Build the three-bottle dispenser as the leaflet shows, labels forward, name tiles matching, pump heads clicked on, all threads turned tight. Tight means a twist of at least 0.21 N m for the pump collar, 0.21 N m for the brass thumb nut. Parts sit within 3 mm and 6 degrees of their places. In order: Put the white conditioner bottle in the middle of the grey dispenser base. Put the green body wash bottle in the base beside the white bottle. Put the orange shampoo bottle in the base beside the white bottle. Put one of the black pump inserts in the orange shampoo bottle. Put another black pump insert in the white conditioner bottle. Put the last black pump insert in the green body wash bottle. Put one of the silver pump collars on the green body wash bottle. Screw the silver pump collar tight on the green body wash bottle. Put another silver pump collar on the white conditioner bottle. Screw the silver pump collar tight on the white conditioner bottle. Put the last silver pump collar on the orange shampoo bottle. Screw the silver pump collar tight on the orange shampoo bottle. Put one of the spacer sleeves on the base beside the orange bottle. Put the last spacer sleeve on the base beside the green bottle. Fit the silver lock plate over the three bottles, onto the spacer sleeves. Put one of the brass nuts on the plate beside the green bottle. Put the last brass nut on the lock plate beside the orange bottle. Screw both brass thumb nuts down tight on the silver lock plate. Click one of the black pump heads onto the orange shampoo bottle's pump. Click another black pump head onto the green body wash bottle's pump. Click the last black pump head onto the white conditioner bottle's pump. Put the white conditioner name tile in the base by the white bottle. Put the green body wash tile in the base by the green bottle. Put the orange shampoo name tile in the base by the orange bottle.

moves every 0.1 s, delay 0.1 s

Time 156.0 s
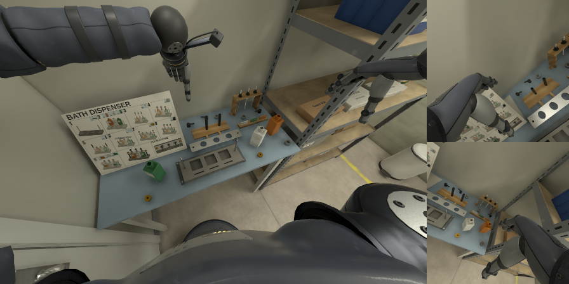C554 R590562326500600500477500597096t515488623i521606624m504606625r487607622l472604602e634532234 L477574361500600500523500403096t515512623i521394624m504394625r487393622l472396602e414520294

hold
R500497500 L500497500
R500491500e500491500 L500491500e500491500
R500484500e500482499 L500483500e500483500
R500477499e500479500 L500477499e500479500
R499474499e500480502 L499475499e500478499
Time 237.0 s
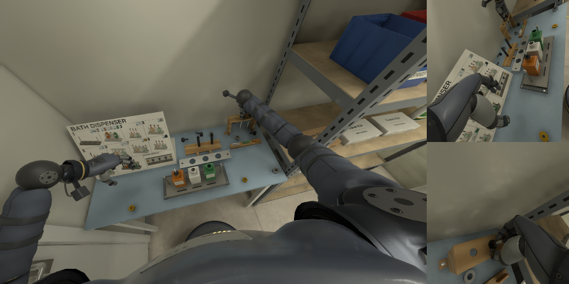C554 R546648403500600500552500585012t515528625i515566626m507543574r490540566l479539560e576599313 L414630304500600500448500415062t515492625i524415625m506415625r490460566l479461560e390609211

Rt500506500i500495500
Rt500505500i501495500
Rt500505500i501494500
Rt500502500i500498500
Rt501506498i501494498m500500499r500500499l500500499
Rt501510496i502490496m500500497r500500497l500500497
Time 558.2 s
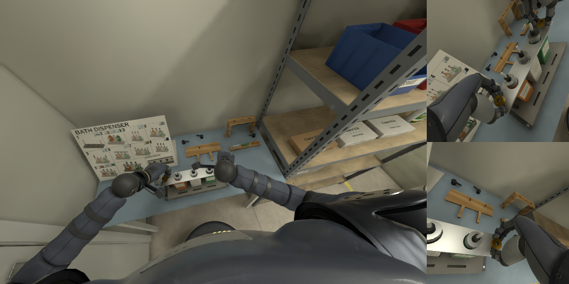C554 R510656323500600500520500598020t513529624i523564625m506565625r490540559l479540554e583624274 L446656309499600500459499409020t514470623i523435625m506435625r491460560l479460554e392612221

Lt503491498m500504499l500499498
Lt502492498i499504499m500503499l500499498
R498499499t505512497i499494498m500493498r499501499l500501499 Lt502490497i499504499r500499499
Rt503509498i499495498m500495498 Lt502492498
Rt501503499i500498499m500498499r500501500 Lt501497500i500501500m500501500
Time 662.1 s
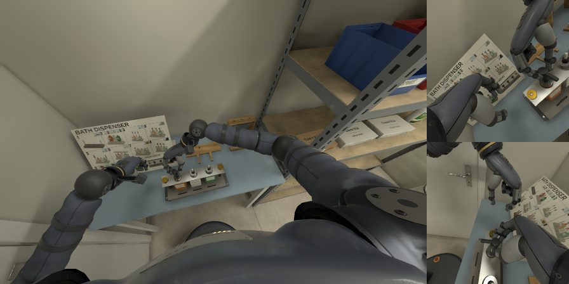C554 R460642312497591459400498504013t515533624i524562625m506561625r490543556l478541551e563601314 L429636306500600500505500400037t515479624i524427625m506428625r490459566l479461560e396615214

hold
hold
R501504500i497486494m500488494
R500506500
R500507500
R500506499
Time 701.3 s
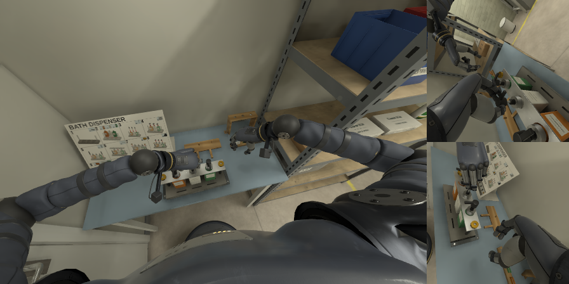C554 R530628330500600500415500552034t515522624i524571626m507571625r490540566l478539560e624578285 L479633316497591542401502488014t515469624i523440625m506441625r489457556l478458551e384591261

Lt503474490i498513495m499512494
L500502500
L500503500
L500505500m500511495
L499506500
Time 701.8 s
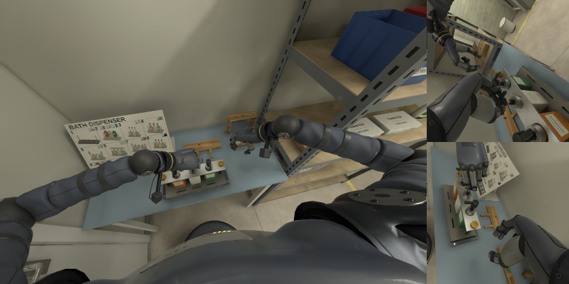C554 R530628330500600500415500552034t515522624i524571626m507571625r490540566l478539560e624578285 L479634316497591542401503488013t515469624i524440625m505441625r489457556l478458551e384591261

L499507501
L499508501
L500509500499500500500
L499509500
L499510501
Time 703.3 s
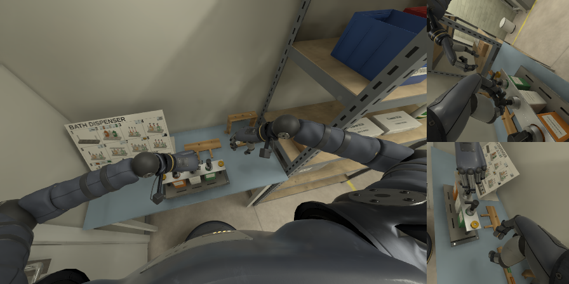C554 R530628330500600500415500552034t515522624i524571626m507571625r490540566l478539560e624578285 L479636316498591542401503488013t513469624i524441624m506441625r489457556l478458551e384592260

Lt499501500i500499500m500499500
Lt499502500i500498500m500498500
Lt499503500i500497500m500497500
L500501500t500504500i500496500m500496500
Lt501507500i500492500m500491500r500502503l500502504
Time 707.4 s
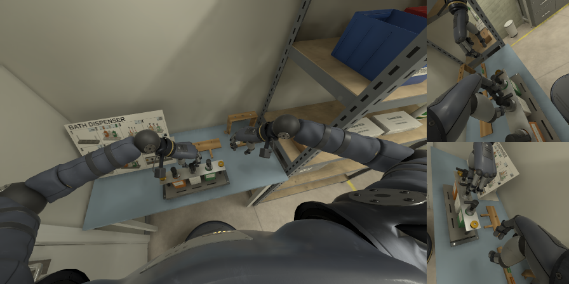C554 R530628330500600500415500552034t515522624i524571626m507571625r490540566l478539560e624578285 L478635316500600500405500469020t514471625i524435626m506438625r490460563l479461556e387588268

Lt500506500
Li499496500r500500502
Lm500498501l500500502
Lr500500501
Lm500499500
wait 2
L499487500500499500500
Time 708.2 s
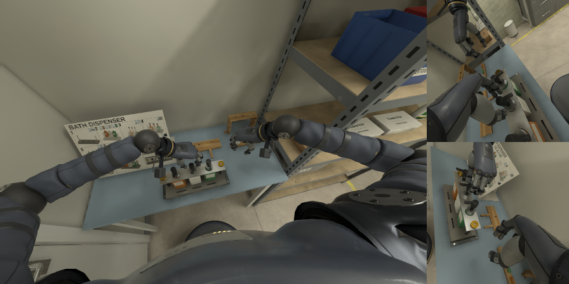C554 R530628330500600500415500552034t515522624i524571626m507571625r490540566l478539560e624578285 L478635316500600500405500469034t515478625i523429626m506429625r490460566l478461560e387588269

L495474502
L482476510500498500500
L468486517500497500500
L459498520500497500500
L458509521500497500500e487492486
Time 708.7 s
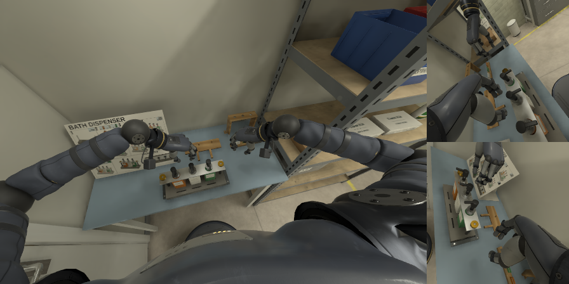C554 R530628330500600500415500552034t515522624i524571626m507571625r490540566l478539560e624578285 L470626320500600500406500466034t515478625i523429626m506429625r490460566l478461560e383582267

L465521518500497500500
L476529513500497500500
L487532507
L495528503500498500500
L498517500
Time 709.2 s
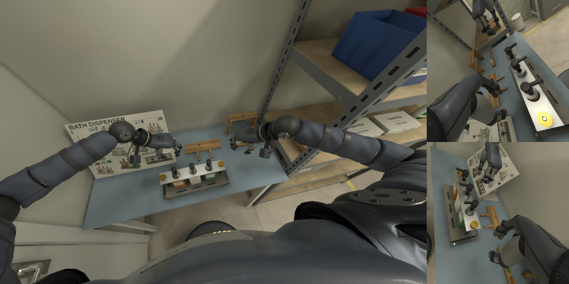C554 R531628330500600500415500552034t515522624i524571626m507571625r490540566l478539560e624578285 L454638329500600500408500461034t515478625i523429626m506429625r490460566l478461560e380583261

hold
hold
hold
hold
Rt500497501i499505501m499496498
Rt500486502i497516502m498483487
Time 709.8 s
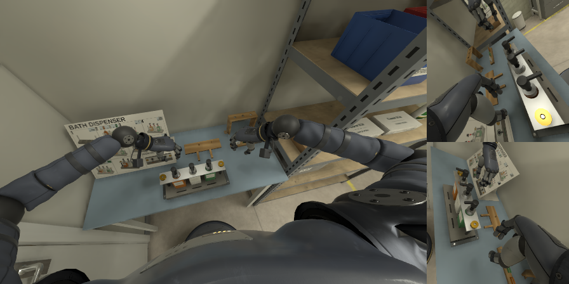C554 R530628330500600500415500552034t515522624i524571626m507571625r490540566l478539560e624578285 L454642329500600500408500460034t515478625i523429626m506429625r490460566l478461560e381585261

Rt500474501i494527500m499474469
Rt500471498i493527497m500477459
Rt501478497i495519496m501490467
Ri497509497m501498480
Rm501500491
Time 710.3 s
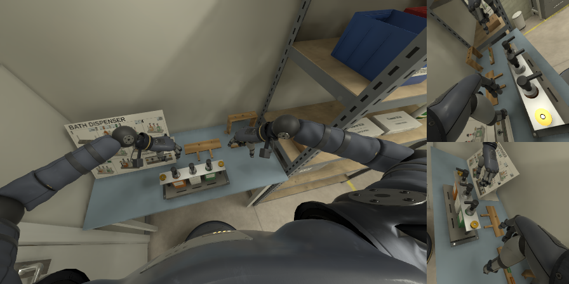C554 R530628330500600500415500552065t515492624i516602625m506543584r490540566l478539560e624578285 L454642329500600500408500460034t515478625i523429626m506429625r490460566l478461560e381585261

Rm500500495
Rm500500498
hold
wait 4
Re498509497
Re495519493
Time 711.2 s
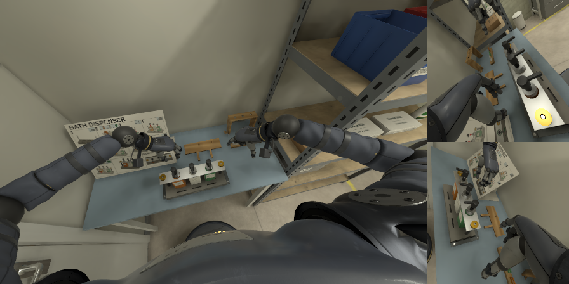C554 R530628330500600500415500552072t515488623i515606623m506544574r490540566l478539560e624578285 L454642329500600500408500460034t515478625i523429626m506429625r490460566l478461560e381585261

Re493525490
Re490527489
Re487531487
Re484533487
Re481534487
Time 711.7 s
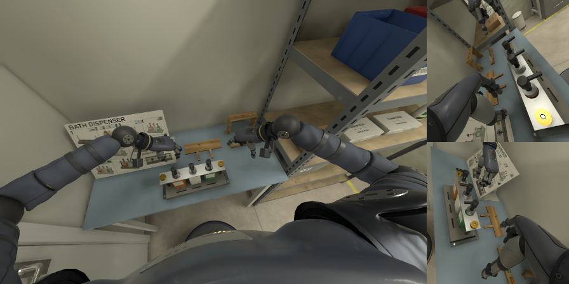C554 R530628330500600500415500552072t516488623i515606623m506544574r490540566l478539560e620591279 L454642329500600500408500460034t515478625i523429626m506429625r490460566l478461560e381585261

Re478534487
Re474534487
Re470534487
Re467532487 L500500500
Re472524490
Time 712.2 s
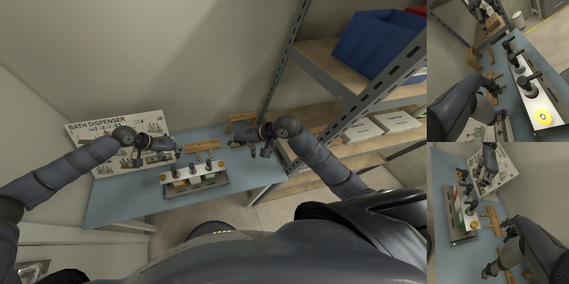C554 R530627330499600500415500552072t516488623i515606623m506544574r490540566l478539560e607610272 L454642329500600500408500460034t515478625i523429626m506429625r490460566l478461560e381585261

hold
hold
hold
hold
hold
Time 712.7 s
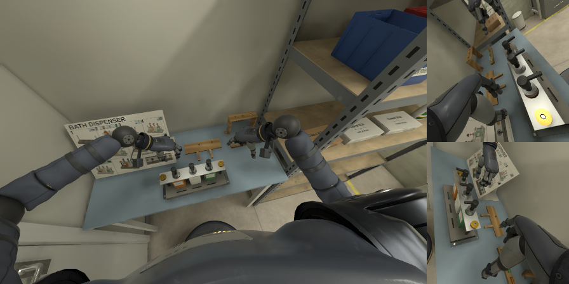C554 R531628330500600500415500552072t516488623i515606623m506544574r490540566l478539560e600616269 L454642329500600500408500460034t515478625i523429626m506429625r490460566l478461560e381585261

hold
hold
hold
hold
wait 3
R501510511505494497500t500508502i500492502
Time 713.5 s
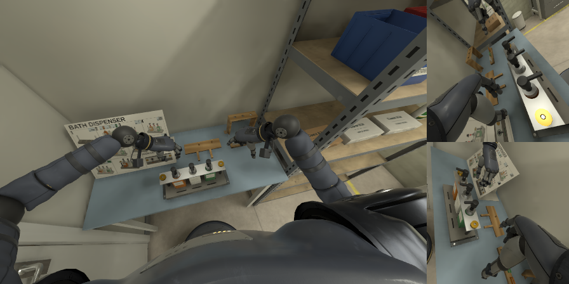C554 R530628330500600500415500552072t516488623i515606623m506544574r490540566l478539560e600616269 L454642329500600500408500460034t515478625i523429626m506429625r490460566l478461560e381585261

R503520524510487494500t500517502i500482502
R504527532513483494500i500483501
R505530536516480494500t500511500i500488500
R506532538519479495500t500508499i500490500e500498505
R506533539520479496500t500509499i500494500e499499504
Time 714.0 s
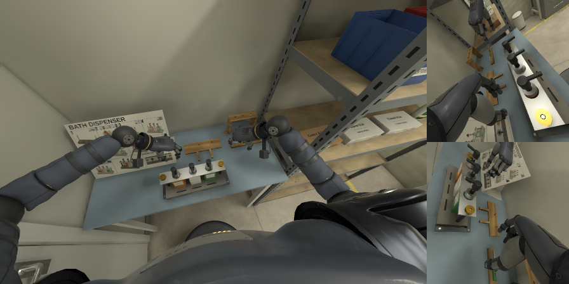C554 R532638344507598520405501530046t516504625i515587625m506544574r490540566l478539560e602614273 L454642329500600500408500460034t515478625i523429626m506429625r490460566l478461560e381585261

R507534539520478498500t500504500i500495500e499498507
R508534539519478499500t500505500e497498509
R507534533518481501500t500503500i500495500
R505532526516484502500t500514498i501485498m500500497r500501498l500500498
R504529515512488502500t500502500i500497500m500500499r499500500l501500500
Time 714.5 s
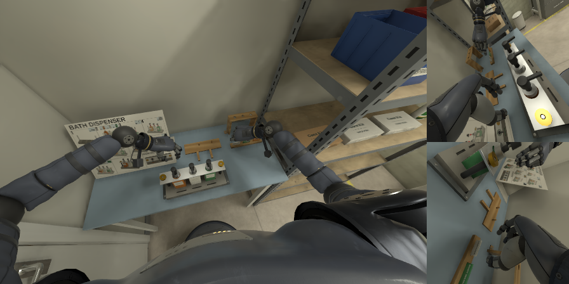C554 R535657366495584553400500491034t516513624i515580625m506544574r490540566l478539560e600614277 L454642329500600500408500460034t515478625i523429626m506429625r490460566l478461560e381585261

R502524506508492501500t499498500i499504500m500500501
R500515500504495500500i499509501m500500502r500500501l500500501
hold
Rt500499500
hold
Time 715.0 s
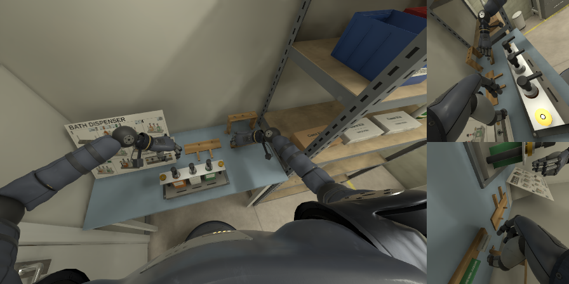C554 R536667370486577562403501477032t515514624i515579625m506544574r490540566l478539559e597615278 L454642329500600500408500460034t515478625i523429626m506429625r490460566l478461560e381585261

R501501500
R501507500500500501500
R500514500
R500515500
R500511500
R500506500
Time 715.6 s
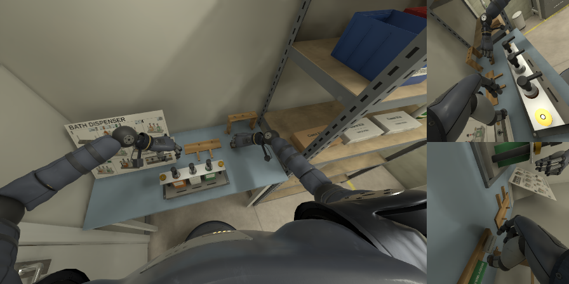C554 R536672370485577562403500477033t515514624i515580625m506544574r490540566l478539559e595617277 L454642329500600500408500460034t515478625i523429626m506429625r490460566l478461560e381585261

hold
R500500500
hold
hold
hold
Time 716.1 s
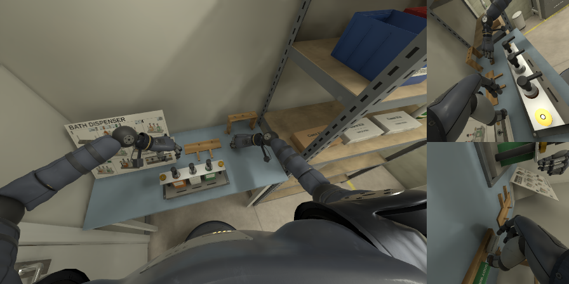C554 R536673370485577562403500477033t515514624i515580625m506544574r490540566l478539559e594617277 L454642329500600500408500460034t515478625i523429626m506429625r490460566l478461560e381585261

Rt500505500i500496500
Rt500512500i500488500
Rt500512500i500488500
Rt500502500i500498500
Rt501506499i501494499m500500498r500500498l501500498
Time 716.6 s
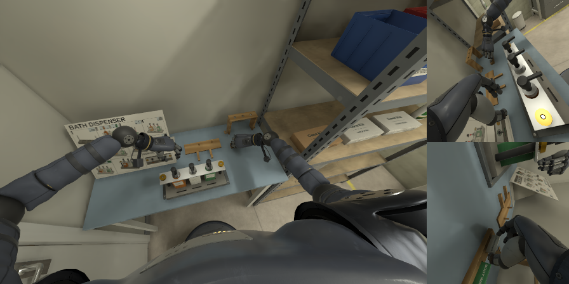C554 R536673370485577562403500477026t515518625i514575626m506543574r490540566l478539559e594617277 L454642329500600500408500460034t515478625i523429626m506429625r490460566l478461560e381585261

Rt501510498i502489498m500500497r500500497
Rl501500497
Rt501513498i502487498m500500497r500500497
Ri501487497m500500497r500500497l501500497
Rm500500497r500500497
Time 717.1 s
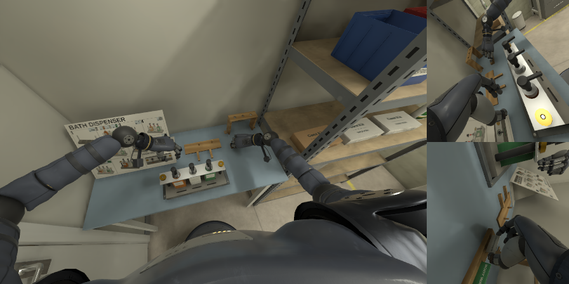C554 R536673370485577562403500477025t515519624i515575626m506544571r490540563l479539557e594617277 L454642329500600500408500460034t515478625i523429626m506429625r490460566l478461560e381585261

Rm500500497r500500497l500500498
R500498500m500500497r500500497l500500498
R499486496
R498475489m500500497r500501498l500501498
R496477472
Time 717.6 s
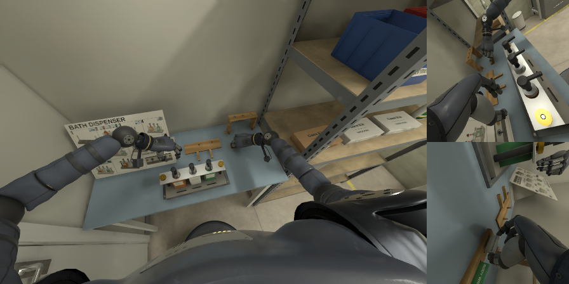C554 R536671370485577562403500477025t515518624i515574625m506544567r491540559l479539553e595617277 L454643329500600500408500460034t515478625i523429626m506429625r490460566l478461560e381585261

R494486456
R493493448m500501498r499501499l500501499
R493498446
R493500445500501500500e514496458
R495500445r500501499l500501499e512494456
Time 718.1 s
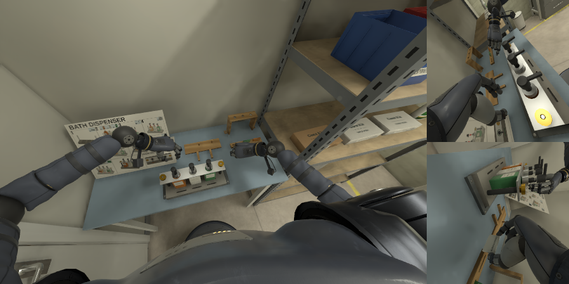C554 R533664347485577562403500477026t515519624i515574625m506544563r490541557l478541551e606613261 L454642329500600500408500460034t515478625i523429626m506429625r490460566l478461560e381585261

R497500445e511491457
R498500445e509488457
R492500447e501492456
R482499451e490499457
R467497464e473514465
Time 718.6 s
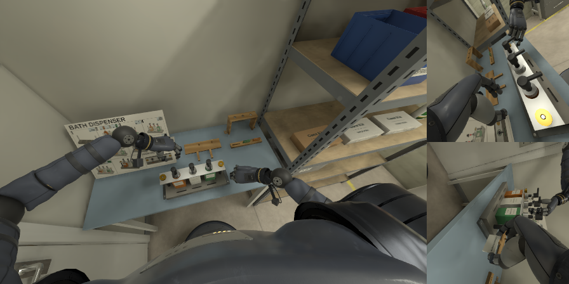C554 R530664316486577563402500478026t515519624i515574625m506545563r490542556l478542551e611609236 L454642329500600500408500460034t515478625i523429626m506429625r490460566l478461560e381585261

R454495479500501500500e457526475
R446494490e447530485
R444494495e444528492
R445495497
R447496497e456519508
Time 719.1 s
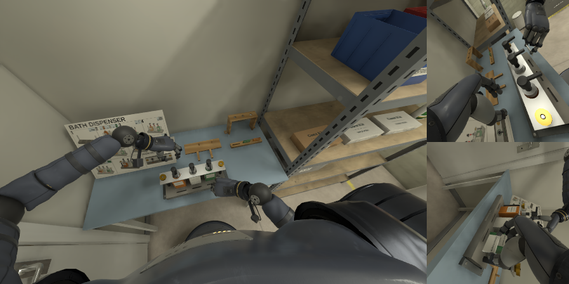C554 R506661305487576563402500479026t515519624i515574625m506545563r490542556l478542551e588621224 L454642329500600500408500460034t515478625i523429626m506429625r490460566l478461560e381585261

R451499497e470514517
R459505498e480511520
R474514499e492507518
R488519499e503503515
R497513499e506501509
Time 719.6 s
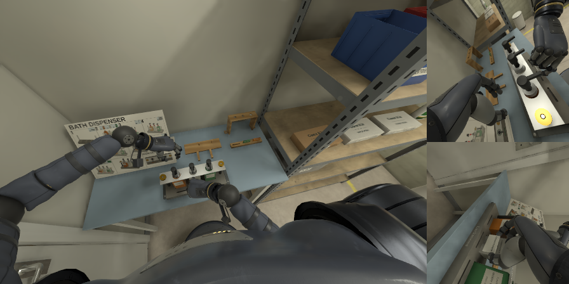C554 R482663304487577563402500479026t515519624i515574625m506545563r490542556l478542551e572628231 L454642329500600500408500460034t515478625i523429626m506429625r490460566l478461560e381585261

Re503500503
hold
hold
R501501500499499500500
R502502500499497500500
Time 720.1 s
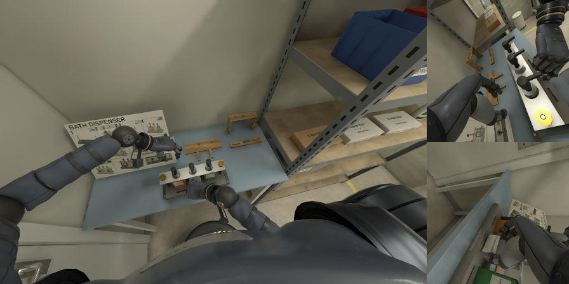C554 R481666304486577563402500479026t515519624i515574625m506545563r490542556l478542551e573628233 L454642329500600500408500460034t515478625i523429626m506429625r490460566l478461560e381585261

R502502500
R501503501500499500500
R500504500
R499503500
hold
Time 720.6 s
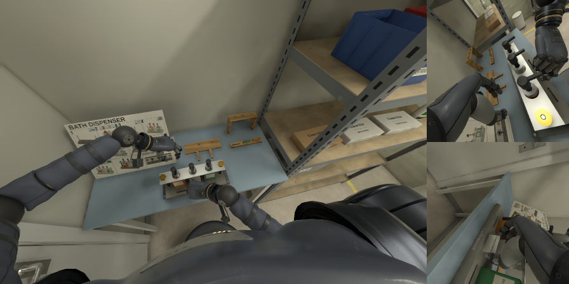C554 R481668304485577562403500476026t515519624i515574625m506545563r490542556l478542551e575628235 L454642329500600500408500460034t515478625i523429626m506429625r490460566l478461560e381585261

hold
hold
R501496500
R500492500
R500494500
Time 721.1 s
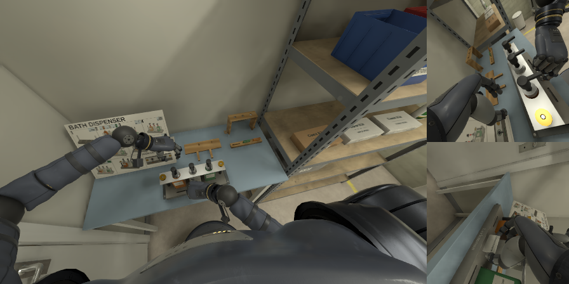C554 R481667304485577562403500476026t515519624i515574625m506545563r490542556l478542551e575629235 L454642329500600500408500460034t515478625i523429626m506429625r490460566l478461560e381585261

hold
hold
R501500500500499499500
R502501500500498499500
R501502500
R500503500
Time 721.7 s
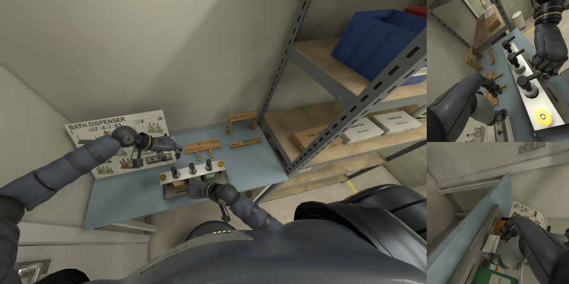C554 R482666304484577562403501475026t515519624i515574625m506545563r490542556l478542551e576629236 L454642329500600500408500460034t515478625i523429626m506429625r490460566l478461560e381585261

R500503500
R500503500
R500503500
R500503500
hold
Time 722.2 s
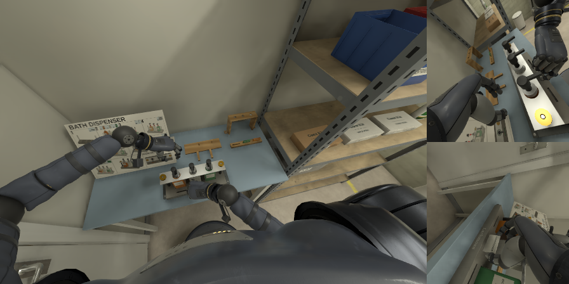C554 R482668304484577562403501474026t514519624i515575625m506545563r490542556l478542551e576629237 L454642329500600500408500460034t515478625i523429626m506429625r490460566l478461560e381585261

hold
hold
R501502500
R501504500t500513497i502488498r500501500
R500505500
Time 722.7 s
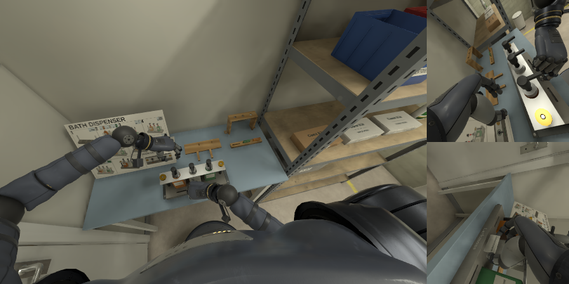C554 R482668304484577562403501474026t515519624i515575625m506545563r490542556l478542551e576628237 L454642329500600500408500460034t515478625i523429626m506429625r490460566l478461560e381585261

R500504500
R500502500
hold
hold
Rt500506499i500493499
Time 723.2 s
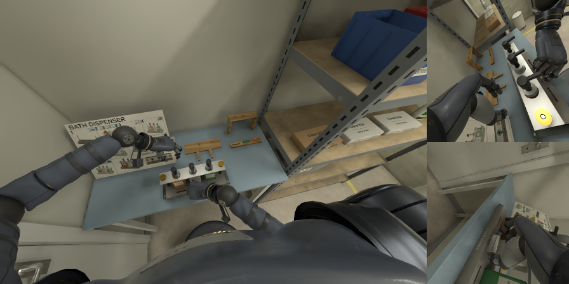C554 R482670304484577562403501474025t515519624i515575625m506545563r490543556l478542551e576629237 L454642329500600500408500460034t515478625i523429626m506429625r490460566l478461560e381585261

Rt500501500i500500501
Rt500499500i500502500
Rt500497500i500503500
Rt500496500i500503499
R500500500
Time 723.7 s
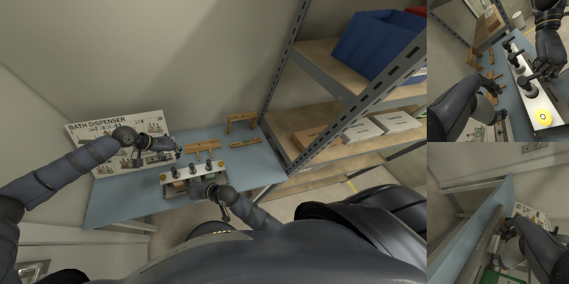C554 R482670304484577562403501474029t514517624i515578625m506545563r490543556l478542551e576629237 L454642329500600500408500460034t515478625i523429626m506429625r490460566l478461560e381585261

Rt500497500i500501500m500499504r500498502l500499501
Ri500501500m500500506r500499504l501498505
R504494498t501499500m500500506r500497505l500498504
R512484494m500500506r500499506l501498504
R525481494499500500500m500499505r500500504l500499505
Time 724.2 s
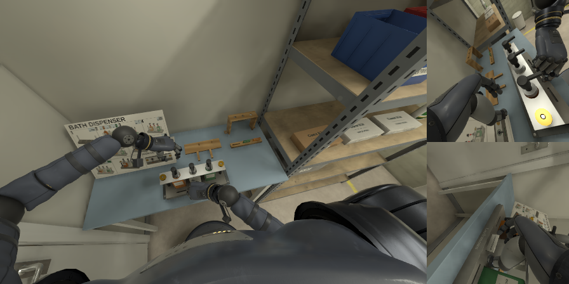C554 R483668303484577562403501474033t515514624i515580625m506544569r490540561l478540555e577628237 L454642329501600500408500460034t515478625i523429626m506429625r490460566l478461560e381585261

R540486500i500499500r500501503
R549491506499501500500m500500502r500500502
R553494509r500500502e550475507
R554496511499500500500m500500501e551469511
R553498513499500499500r500500501e550464516
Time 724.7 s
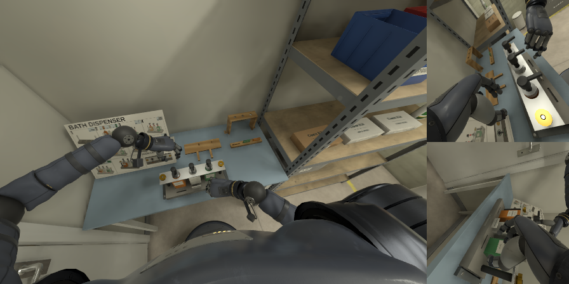C554 R507662305484578560403500475033t515514624i515580625m506544574r490541565l478539559e598619238 L454642329500600500408500460034t515478625i523429626m506429625r490460566l478461560e381585261

R550499518499501499500e545461522
R547500526e539461529 L500500500
R541501535499500500500e530465536
R533501544498500500500
R521500537
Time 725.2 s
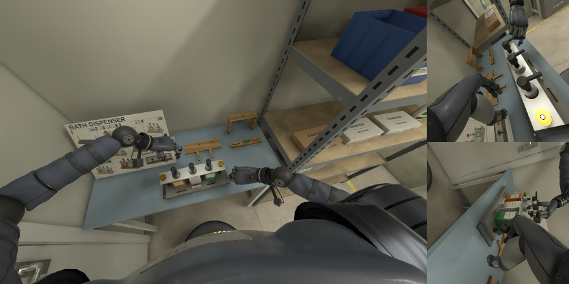C554 R532662319485580558403500475033t515514624i515580625m506543574r490541566l478539559e621599252 L454642329500600500408500460034t515478625i523429626m506429625r490460566l478461560e381585261

R509500518500501499500
hold
hold
hold
hold
